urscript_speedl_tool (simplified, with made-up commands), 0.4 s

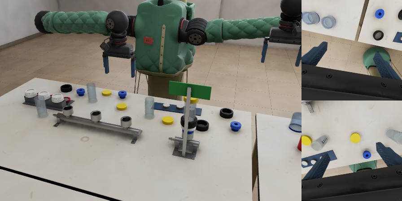R -128 421 1029, 0 100 0, -95 0 33, 110. L 495 337 948, 0 100 0, -95 0 33, 110. Base. Camera 612, 0 48 88, 100 -1 0

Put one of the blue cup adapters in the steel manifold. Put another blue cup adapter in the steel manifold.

right: speedl(in_tool([0.000, -0.002, 0.093, 0.00, 0.00, 0.00]), a=5)
right: rq_move(0)
left: speedl(in_tool([0.003, 0.000, 0.092, 0.00, 0.00, 0.00]), a=5)
left: rq_move(0)
set_base([0.000, 0.000, 0.000])
